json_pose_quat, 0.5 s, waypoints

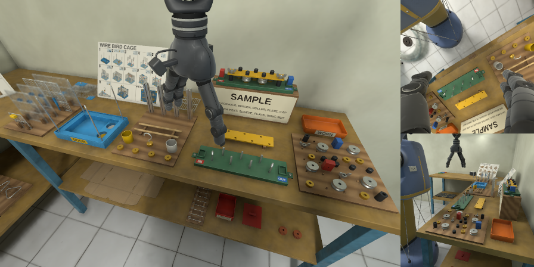R 452 168 285, 0 0 -100, 50 87 0, 152, tips 0 -90 177, 15 89 178, -15 89 178. Camera 133 29 544, 70 27 -67, 36 -93 0
{"arm": {"position": [0.452, 0.168, 0.285], "rotation": [0.000, 0.258, 0.966, -0.002], "gripper": 0.152, "thumb": [0.000, -0.090, 0.177], "index": [0.015, 0.089, 0.178], "middle": [-0.015, 0.089, 0.178]}}

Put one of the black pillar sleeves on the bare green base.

{"arm": {"position": [0.525, 0.092, 0.271], "rotation": [0.000, 0.259, 0.966, -0.001], "gripper": 0.118, "thumb": [0.000, -0.073, 0.177], "index": [0.015, 0.066, 0.178], "middle": [-0.015, 0.066, 0.178]}}
